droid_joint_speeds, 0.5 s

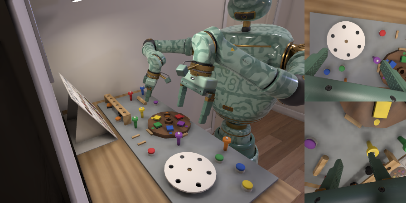R joints 101 67 -96 127 110 -113 -28, 431 -326 123, 16 -21 -96, 81 59 1, 54. L joints 92 13 -55 78 120 -142 -88, 591 72 255, 22 -7 -97, -31 -95 0, 110. Torso joints 285. Base. Camera 1019 376 550, -59 -67 -45, -73 68 -5

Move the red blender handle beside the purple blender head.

[-0.10, 0.62, 0.11, -0.11, -0.13, 0.18, -0.64, 0.51, 0.00, 0.00, 0.00, 0.00, 0.00, 0.00, 0.00, 0.00, 0.000, 0.000, 0.000, 0.000]
